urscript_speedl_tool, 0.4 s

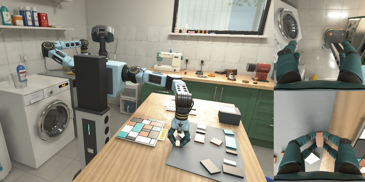R 215 502 712, 0 100 0, -96 0 28, 15, tips 19 -15 130, 19 16 130, -19 18 131, -19 -14 130. L -471 324 1579, -1 100 0, 94 1 -35, 112, tips 19 66 131, 19 -66 131, -19 -66 131, -19 66 131. Base. Camera 522, 1 32 95, 100 -3 0

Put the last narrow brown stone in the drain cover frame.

speedl(in_tool([-0.064, -0.013, -0.058, -0.01, 0.00, 0.41]), a=5) # right
rq_move(254) # right
set_thumb([0.000, 0.000, 0.000]) # right
set_index([0.000, 0.000, 0.000]) # right
set_middle([0.000, 0.000, 0.000]) # right
set_ring([0.000, 0.000, 0.000]) # right
speedl(in_tool([-0.001, 0.003, -0.001, 0.00, 0.00, 0.00]), a=5) # left
rq_move(0) # left
set_thumb([0.000, 0.000, 0.000]) # left
set_index([0.000, 0.000, 0.000]) # left
set_middle([0.000, 0.000, 0.000]) # left
set_ring([0.000, 0.000, 0.000]) # left
set_base([0.000, 0.000, 0.000])
